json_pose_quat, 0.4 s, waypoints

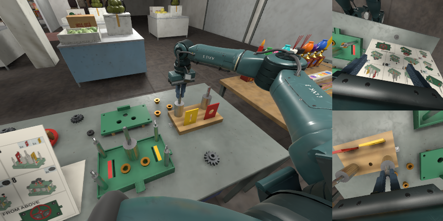R 568 -275 959, 0 0 -100, 0 100 0, 13. L 300 301 1070, 0 1 -100, 0 100 1, 110. Base. Head -21 41. Camera 108 -30 1314, 70 -26 -66, -35 -94 0
{"right": {"position": [0.568, -0.275, 0.959], "rotation": [0.002, -0.001, 1.000, 0.000], "gripper": 0.013}, "left": {"position": [0.300, 0.301, 1.070], "rotation": [0.002, -0.001, -1.000, -0.004], "gripper": 0.110}, "base": [0.000, 0.000, 0.000], "head": [-0.360, 0.722]}

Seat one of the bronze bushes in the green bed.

{"right": {"position": [0.558, -0.282, 1.056], "rotation": [0.000, -0.005, 1.000, -0.001], "gripper": 0.000}}
